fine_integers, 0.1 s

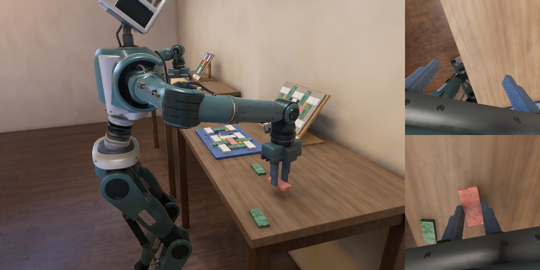R 397 -475 53, 0 0 -100, 98 22 0, 29. L 293 411 152, 0 0 -100, 86 -50 0, 110. Base. Camera -15 -1125 485, 25 90 -36, 96 -28 -3
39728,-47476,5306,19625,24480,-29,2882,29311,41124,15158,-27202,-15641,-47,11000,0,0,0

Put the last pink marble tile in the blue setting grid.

39811,-41920,5406,19944,24221,-30,82,29301,41143,15140,-27205,-15642,-46,11000,-7,-26,1
